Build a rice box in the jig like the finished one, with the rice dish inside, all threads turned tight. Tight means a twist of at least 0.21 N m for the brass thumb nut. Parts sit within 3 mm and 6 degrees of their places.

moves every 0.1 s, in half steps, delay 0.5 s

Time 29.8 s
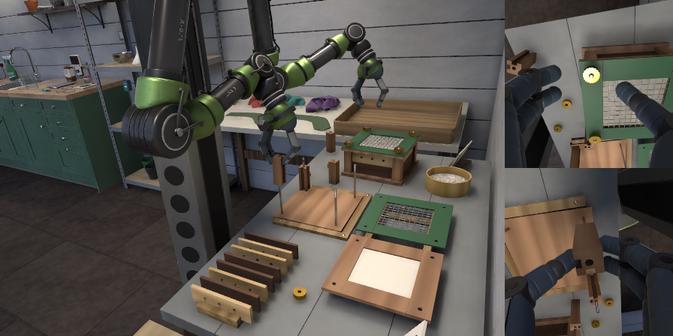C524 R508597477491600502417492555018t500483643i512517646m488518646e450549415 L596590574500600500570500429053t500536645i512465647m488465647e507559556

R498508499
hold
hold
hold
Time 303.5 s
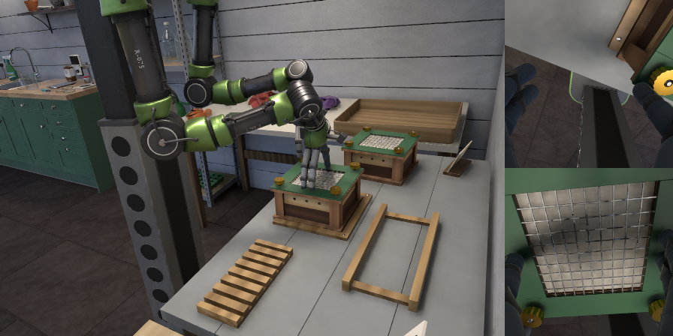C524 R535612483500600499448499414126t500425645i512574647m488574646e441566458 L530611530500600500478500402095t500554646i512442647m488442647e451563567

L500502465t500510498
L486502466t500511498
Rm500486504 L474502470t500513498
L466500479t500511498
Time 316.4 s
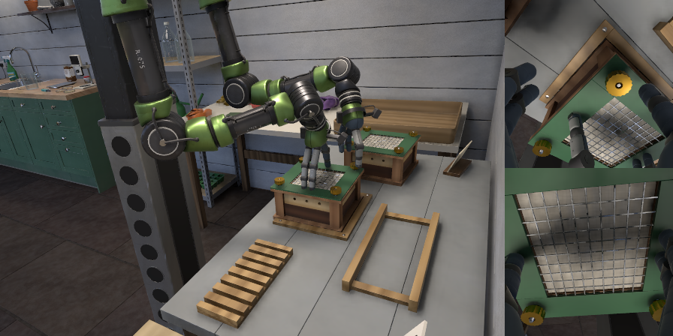C524 R535612483500600499448499414126t500425645i512574647m488574647e441566458 L562608498500600500508500400100t500559645i512442647m488442647e485564555

L489500530t500496501
L499500532
Rt500505502i500498501 L509500531t500494502
L520500529
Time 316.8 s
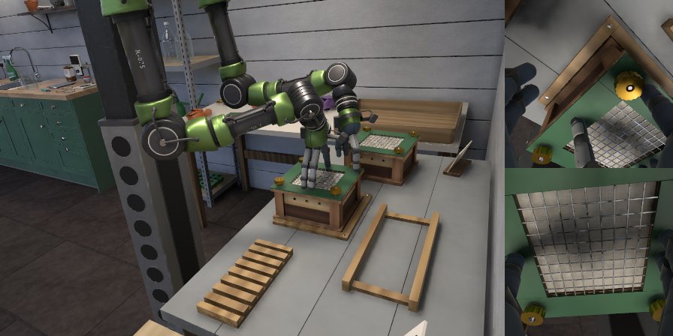C524 R535612483500600499448499414126t500425645i512574646m488574647e441566458 L559611500500600499508499400102t500561645i512442647m488442647e481565558

L530500523t500495501
L538500514
L543502503
L537500492t500502500
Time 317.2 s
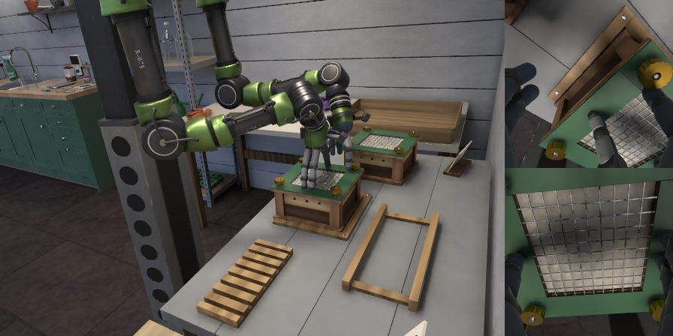C524 R535612483500600499448499414126t500425645i512574647m488574647e441566458 L556611505500600499508499400103t500562645i512442647m488442647e478565560

L529500483
Rt500504502 L523500474t500505499
L514500469t500507499
L505500465t500509498
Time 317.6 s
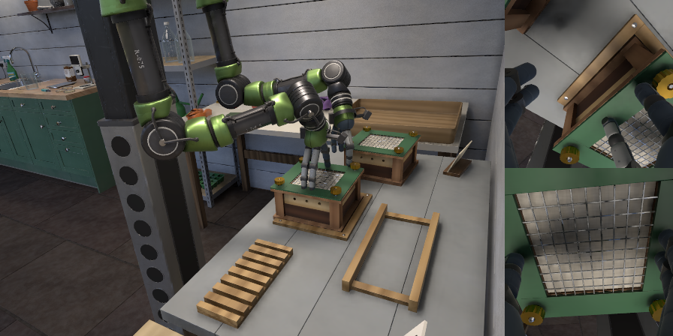C524 R535612484500600499448499414126t500425645i512574646m488574647e441566458 L560611509500600499507499400096t500555646i512442647m488442647e481565559

Rt500504502 L493500465t500511498
L480500467t500511498
Ri500497501 L470500472t500510498
L464500483
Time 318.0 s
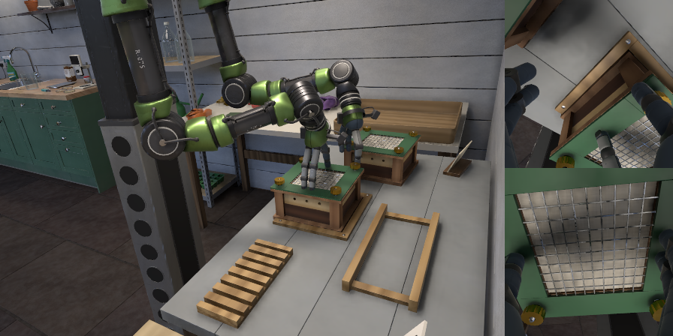C524 R535612484500600499448500414126t500425645i512574646m488574646e441566458 L565611507500600499508499400093t500552647i512442647m488442647e485564557

L464500494
L468500506t500499500
L473500514t500496501
L479500523t500494501
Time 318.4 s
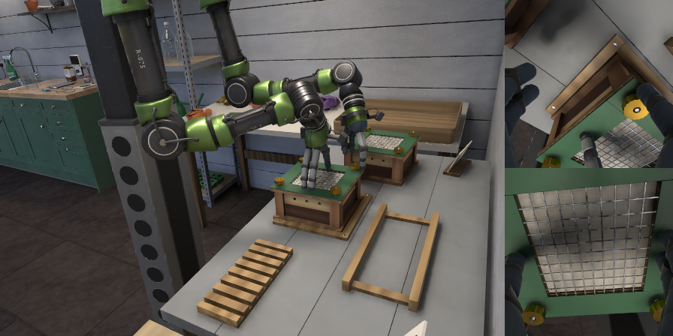C524 R535612484500600500448500414126t500425646i512574646m488574646e441566458 L565611502500600500509500400103t500562645i512442647m488442647e485564556

L488500528t500494501
L498502531t500493502
L509502531t500493502
L520502529t500492502
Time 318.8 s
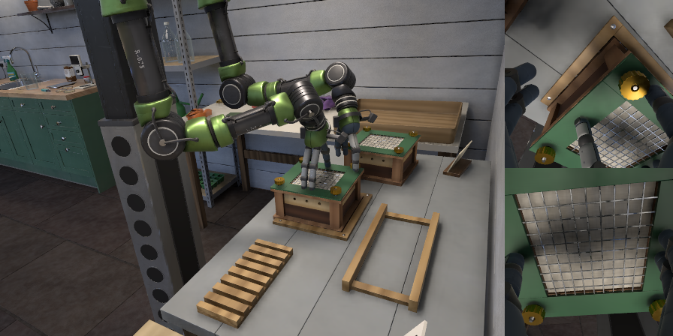C524 R535612483500600499448500414126t500425646i512574646m488574647e441566458 L558611501500600499508499400106t500565644i512442647m488442647e480565558

Rm500489504 L530500523
L538500514
L541502501t500499500
Rt500504501 L536502491t500502499
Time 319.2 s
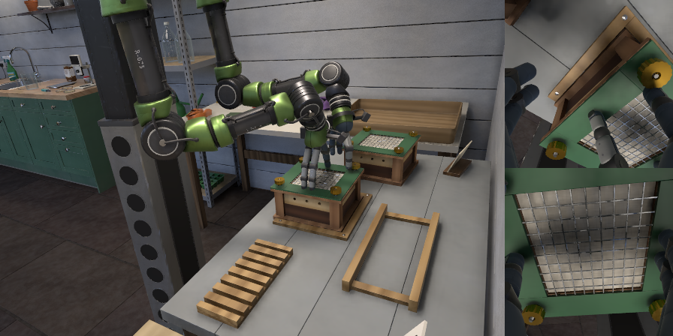C524 R535612483500600499448500414126t500425646i512574646m488574647e441566458 L556611505500600499508499400103t500562645i512442647m488442647e478565560

Ri500498502 L529500483t500504499
L522500476t500506499
L513500471t500507499
Ri500496501 L505500465t500509499
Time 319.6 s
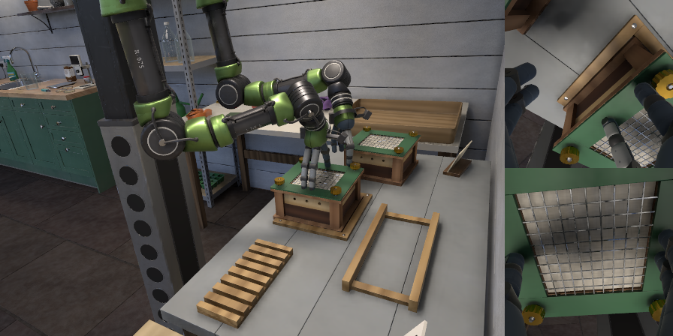C524 R535612483501600499448500414126t500425646i512574646m488574647e441566458 L559611509500600499507499400096t500555646i512442647m488442647e479565559

L491500464t500510498
Rm500487504 L480500467t500510498
L469500474t500508498
Rt500503502 L464500485t500504499
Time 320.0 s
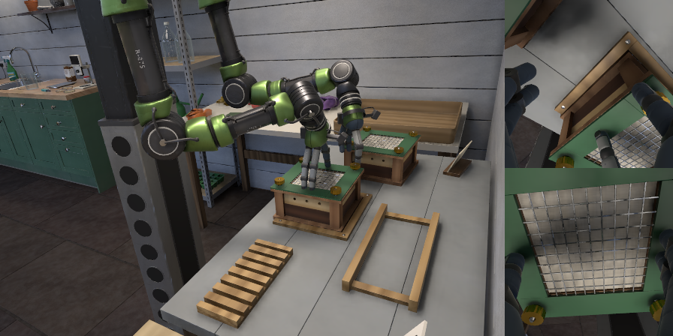C524 R535612484500600499448500414126t500425645i512575647m488575646e441566458 L565611507500600499509499400094t500553646i512442647m488442647e485564557

L464500497t500501500
Rm500488504 L469500505t500499501
L473500514t500497501
L479502523t500496501
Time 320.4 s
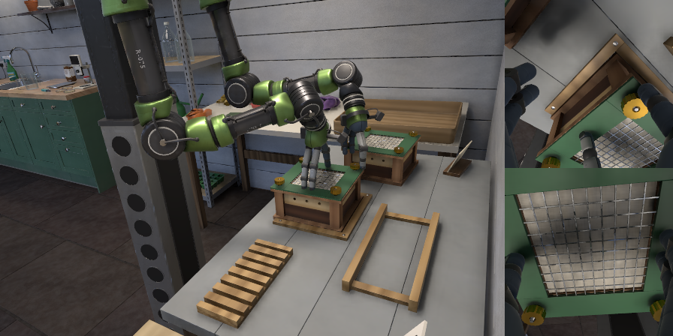C524 R535612484500600499448499414126t500425645i512574646m488574646e441566458 L565611501500600500509500400103t500562645i512442647m488442647e485564556

L488502528t500495501
L498502531t500494501
Rm500489504 L507500530t500493501
Rt500505502 L520500529t500492502
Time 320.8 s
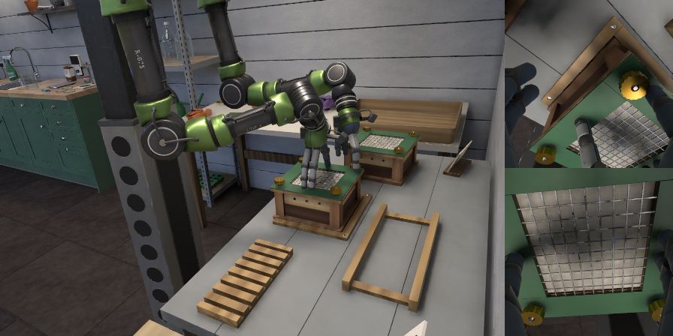C524 R535612483500600499448499414126t500424645i512574647m488574647e441566458 L559611501500600499508499400106t500565644i512442647m488442647e481565558

L530500523t500493502
L538500514t500496501
Ri500498501 L543502503
Rm500489504 L537502492t500501499
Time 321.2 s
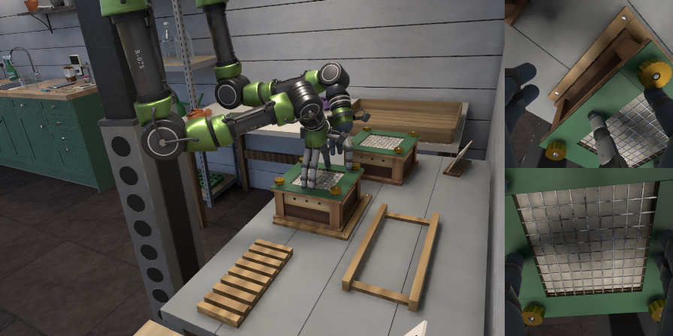C524 R535612483500600499448499414126t500424645i512573647m488573647e441566458 L556611505500600499508499400105t500564644i512442647m488442647e478565560

L531500484t500503499
Rt500504501 L522500476t500505499
L514500469t500507499
L505500465t500508499
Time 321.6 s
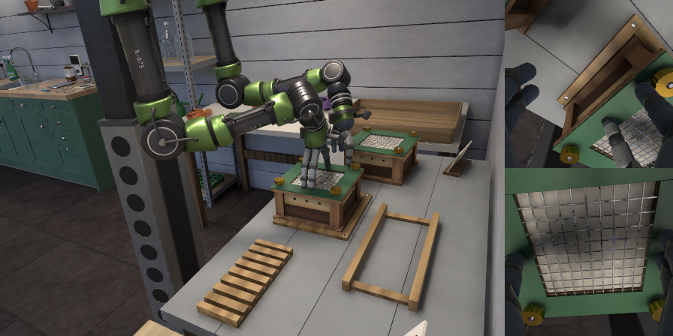C524 R535612483501600499448500414126t500425646i512574647m488574647e441566458 L560611509500600499507499400096t500555646i512442647m488442647e481565559

L493500465t500510499
Ri500496502 L479500469t500510498
L469500474t500509498
Rm500487505 L468500483
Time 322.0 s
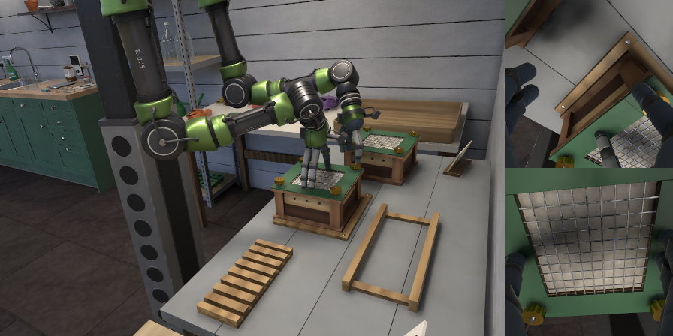C524 R535612484501600499448500414126t500425646i512575646m488575647e441566458 L565611507500600499508499400093t500552646i512442647m488442647e484564557

Rm500487504 Lt500501500
Ri500496501 Lt500498501
Rt500504502 Lt500497501
Rt500504502m500488504 Lt500495501
